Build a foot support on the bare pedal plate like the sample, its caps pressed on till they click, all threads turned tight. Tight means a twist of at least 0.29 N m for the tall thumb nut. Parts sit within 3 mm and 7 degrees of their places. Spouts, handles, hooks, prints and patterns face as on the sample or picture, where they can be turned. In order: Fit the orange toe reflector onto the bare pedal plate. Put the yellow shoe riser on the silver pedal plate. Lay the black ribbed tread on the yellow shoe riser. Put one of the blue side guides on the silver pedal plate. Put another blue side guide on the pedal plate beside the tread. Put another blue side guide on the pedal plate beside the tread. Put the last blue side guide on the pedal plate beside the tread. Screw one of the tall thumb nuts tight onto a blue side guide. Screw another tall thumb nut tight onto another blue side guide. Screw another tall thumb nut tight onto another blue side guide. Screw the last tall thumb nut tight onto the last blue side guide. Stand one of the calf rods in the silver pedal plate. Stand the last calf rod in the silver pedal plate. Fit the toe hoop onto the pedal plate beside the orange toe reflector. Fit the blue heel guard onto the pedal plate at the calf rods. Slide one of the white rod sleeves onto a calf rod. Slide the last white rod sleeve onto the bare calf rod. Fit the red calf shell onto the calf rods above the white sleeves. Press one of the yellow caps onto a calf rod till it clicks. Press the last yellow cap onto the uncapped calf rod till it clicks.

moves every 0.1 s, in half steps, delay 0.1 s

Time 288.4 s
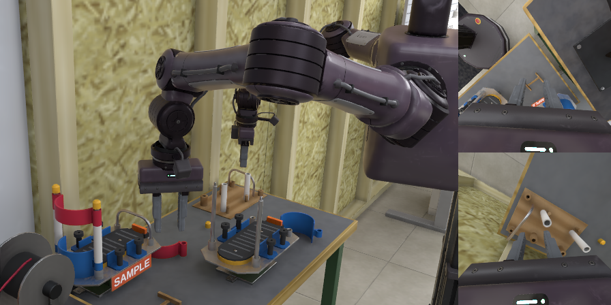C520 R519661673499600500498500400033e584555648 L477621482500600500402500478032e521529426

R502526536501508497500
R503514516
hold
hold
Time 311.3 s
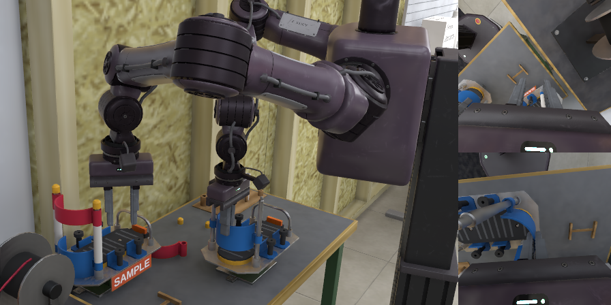C520 R505654540501600500445501417003e518537599 L454621487500600500402500479032e499529430

R503540503
R503532503
R504522500
R505512502
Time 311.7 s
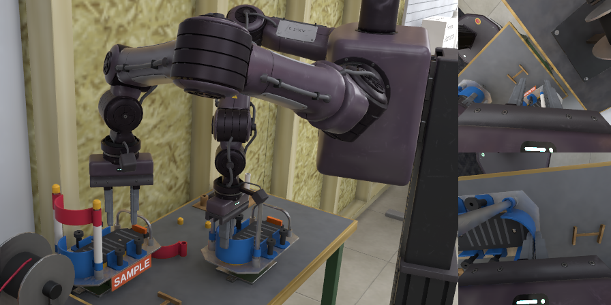C520 R505662540500600500445500417003e516542597 L454621487500600500402500479032e499529430

R503504503
hold
hold
hold
R503502503500500500510
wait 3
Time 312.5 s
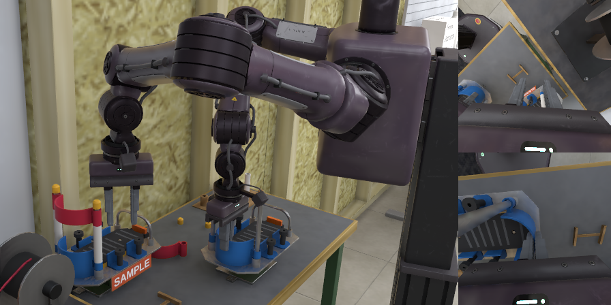C520 R505663540500600500445500417003e516543597 L454621487500600500402500479032e499529430

hold
hold
hold
hold
R503486501e497492484
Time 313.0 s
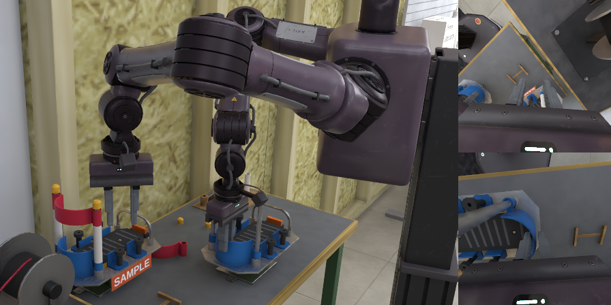C520 R505663540500600500445500417013e516543597 L454621487500600500402500479032e499529430

R503466501
R504440500
R505418502
R503406503
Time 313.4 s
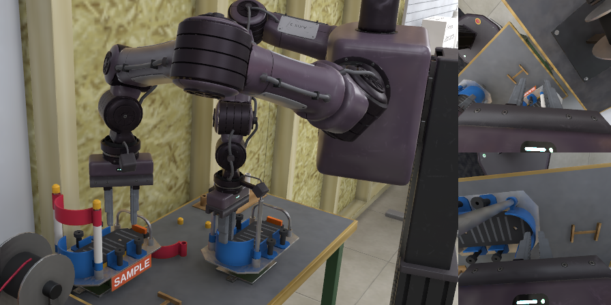C520 R505655540500600500445500417013e517538598 L454621487500600500402500479032e499529430

R503404503
R503404503
R503406503500502500500
R504414515500506500500
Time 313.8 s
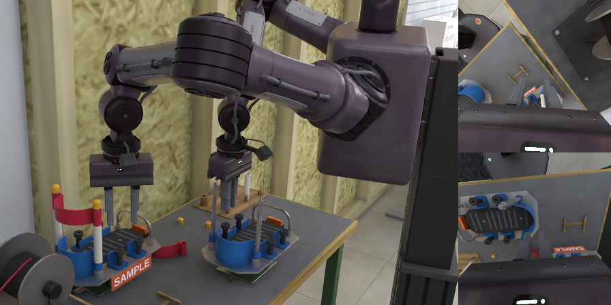C520 R505634540500600500445500417013e523524603 L454621487500600500402500479032e499529430

R506428534502512499531
R505462563502524499500
R505498587500534500500
R505526607500540500500
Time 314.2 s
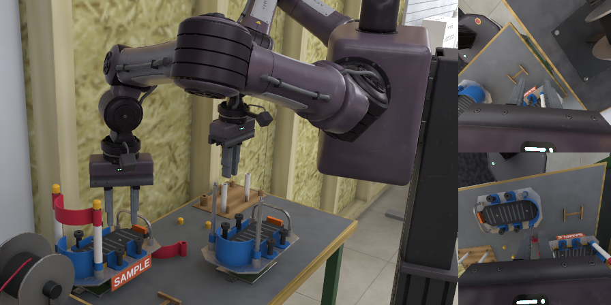C520 R505618547500600501437500423016e531517612 L454621486500600501402500479032e499529430

R504542616500544500500
R506548619500546500500e531530556
R505548618500544500500
R505548618500544500500
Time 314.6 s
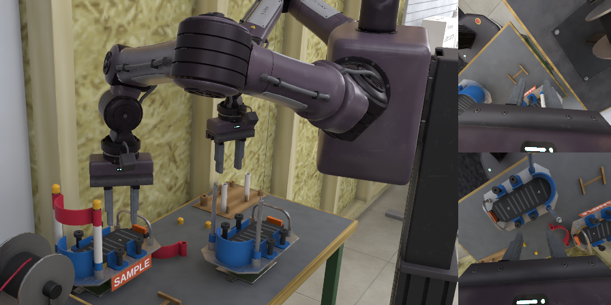C520 R505627575500600500413500451044e545524634 L454621487500600500402500479032e499529430

R506548619502546499500
R504548620503546501500e534556544
R503548618501544502500e535568541
R506548619500544500500e530560530
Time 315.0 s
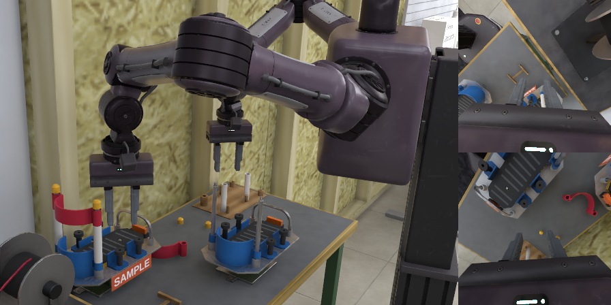C520 R505638600500600500401500484044e559536648 L454621487500600501402500479032e499529430

R506548619501546502500e523546518
R505548618503546501500e520546515
R505550613502544499500
R506554600500538500500
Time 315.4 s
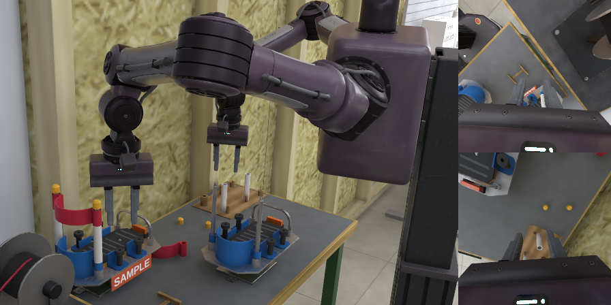C520 R505647623500600500401500514044e568544653 L454621487500600501402500479032e499529430

R504554581501530502500
R504546550501518502500
R503534523501508502500
R503518507
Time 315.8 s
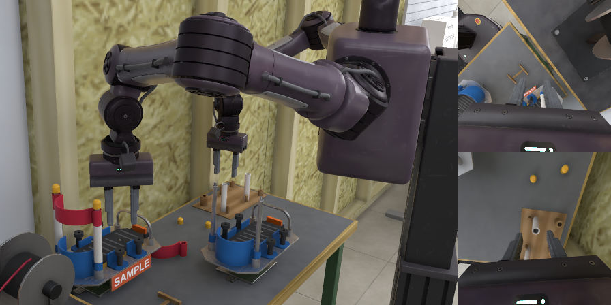C520 R505658640500600500407500537044e570550654 L454621487500600500402500479032e499529430

R503506501
R503502501
hold
R503504503
